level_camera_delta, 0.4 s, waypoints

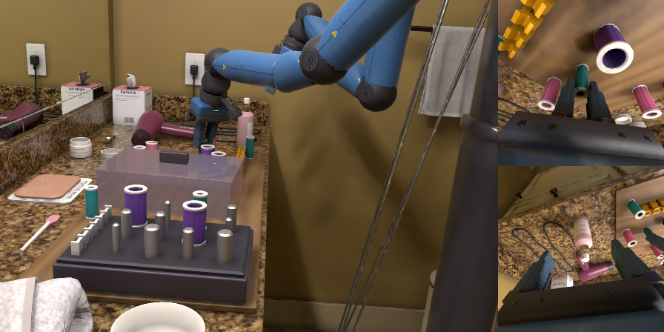R 82 203 1483, -39 92 6, -16 0 -99, 94. L -103 331 1278, -18 95 25, -82 0 -58, 23. Base. Camera 399, 2 29 96, 100 -6 0

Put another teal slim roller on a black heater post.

R500500500 L500450487500494500492 B500500500
